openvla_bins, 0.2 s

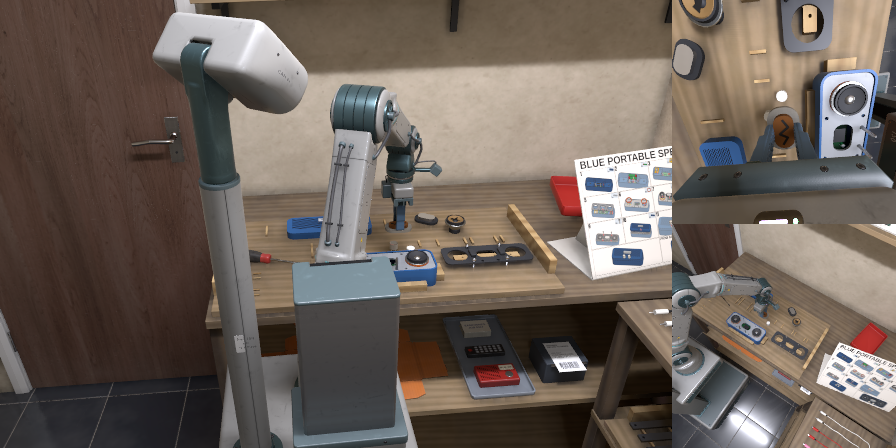R 161 -5 1430, 2 88 48, 8 48 -87, 27. Base. Camera 820, -2 -87 -49

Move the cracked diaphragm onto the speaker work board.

141 119 161 128 128 128 2 128 128 128
